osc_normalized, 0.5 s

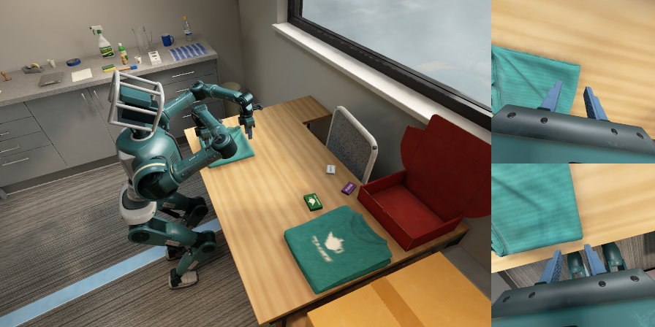R 302 79 926, 0 1 -100, 0 -100 -1, 42. L 529 81 927, 1 0 -100, 2 -100 0, 42. Base. Camera 215 -1095 1820, 17 72 -67, 95 -30 -8

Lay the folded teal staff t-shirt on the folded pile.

[0.000, 0.000, 0.000, 0.000, 0.000, 0.000, 0.23, 0.000, 0.000, 0.000, 0.000, 0.000, 0.000, 0.23, 0.000, -0.054, 0.000]
